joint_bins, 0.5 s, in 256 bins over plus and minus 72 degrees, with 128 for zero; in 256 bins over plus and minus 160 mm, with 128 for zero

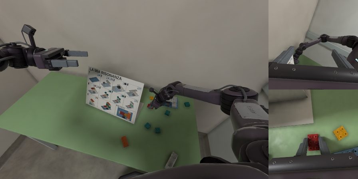R joints 58 48 -91 67 -37 4 -123, 568 -279 16, 28 32 -90, 75 -66 0, 31. L joints 82 51 -73 85 -34 66 -98, 536 70 517, -21 -98 -7, -94 18 30, 110. Torso joints 783. Base. Head -16 48. Camera 132 -22 752, 64 -18 -75, -28 -96 0

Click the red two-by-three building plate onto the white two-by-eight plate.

139 137 127 125 116 142 115 0 128 128 128 128 128 128 128 255 128 128 128 128 128 128
